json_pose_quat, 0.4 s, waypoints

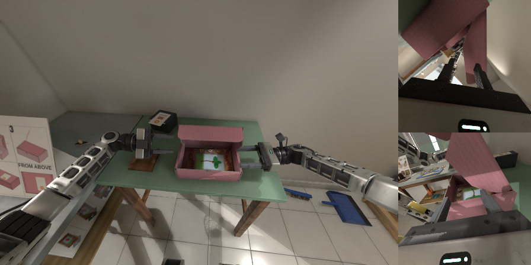R 471 -141 82, -1 99 -13, 100 1 0, 70. L 472 140 134, 14 -98 -13, 64 -2 77, 46. Base. Head 4 41. Camera 123 6 506, 75 5 -66, 7 -100 0
{"right": {"position": [0.471, -0.141, 0.082], "rotation": [0.467, -0.529, -0.534, -0.465], "gripper": 0.070}, "left": {"position": [0.472, 0.140, 0.134], "rotation": [0.634, 0.691, 0.300, -0.176], "gripper": 0.046}, "base": [0.000, 0.000, 0.000], "head": [0.069, 0.719]}

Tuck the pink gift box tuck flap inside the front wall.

{"right": {"position": [0.469, -0.142, 0.073], "rotation": [0.461, -0.536, -0.540, -0.457]}, "left": {"position": [0.479, 0.144, 0.169], "rotation": [0.582, 0.700, 0.367, -0.192], "gripper": 0.042}}
